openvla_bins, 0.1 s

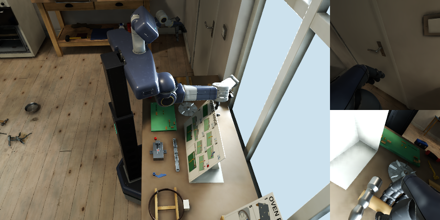R 326 -2 1613, 6 78 62, -100 6 2, 18, tips 16 32 124, 21 65 125, 4 64 125, -12 63 121, -27 62 109. L 121 -556 1742, 35 70 63, -53 70 -48, 96, tips 15 12 123, 21 -106 124, 4 -106 125, -13 -107 122, -28 -104 102. Base. Camera 2077, 0 -68 -74

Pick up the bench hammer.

128 117 117 128 128 128 8 128 128 128 128 128 128 128 128 128 128 128 128 128 128 128 128 128 128 128 128 128 255 128 128 128 128 128 128 128 128 128 128 128 128 128 128 128 128 128 128
